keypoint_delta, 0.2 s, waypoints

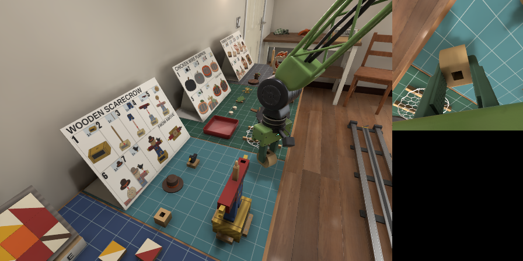R 208 472 516, 0 100 0, -88 0 -48, 33. Camera 555, -3 56 83, 100 5 0

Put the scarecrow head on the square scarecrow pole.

R496452495468500490533500511
